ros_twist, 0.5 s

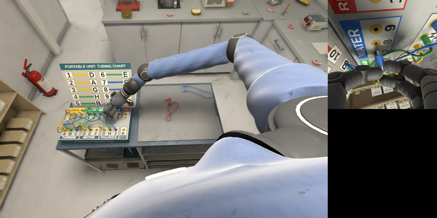R 694 72 108, 12 74 -67, -88 39 27, 0, tips 0 -10 159, 15 11 160, -15 5 160. Base. Head -25 58. Camera 119 -36 904, 47 -22 -85, -43 -90 0

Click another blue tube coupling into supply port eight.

twist: {linear: {x: 0.000, y: 0.000, z: -0.036}, angular: {x: 0.00, y: 0.00, z: 0.00}}
gripper: {position: 0.000}
thumb: {thumb_x: 0.000, thumb_y: 0.000, thumb_z: 0.000}
index: {index_x: 0.000, index_y: 0.000, index_z: 0.000}
middle: {middle_x: 0.000, middle_y: 0.000, middle_z: 0.000}
cmd_vel: {linear: {x: 0.000, y: 0.000}, angular: {z: 0.000}}
head: {pan: 0.00, tilt: 0.00}
